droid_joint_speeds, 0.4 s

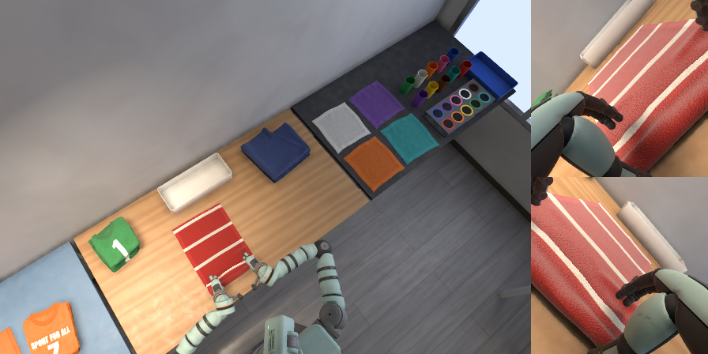R joints 87 57 -56 125 79 -112 118, 568 -101 813, 13 2 -99, 99 1 13, 65, tips 13 0 105, 18 78 106, 3 79 105. L joints 85 52 -53 121 76 -109 109, 577 77 814, 12 -5 -99, -99 10 -12, 66, tips 13 0 105, 18 -79 105, 3 -78 105. Torso joints 80. Base. Camera 318 119 2662, 28 -28 -92, -61 -79 5

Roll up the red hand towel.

[0.00, 0.00, 0.01, -0.02, 0.03, 0.01, -0.02, 0.30, 0.000, 0.013, 0.000, 0.000, -0.008, 0.000, 0.000, -0.014, 0.000, 0.01, 0.00, -0.01, -0.02, 0.03, -0.02, -0.01, 0.30, 0.000, -0.011, 0.000, 0.000, 0.016, 0.000, 0.000, 0.016, 0.000, 0.000, 0.000, 0.000, 0.000]
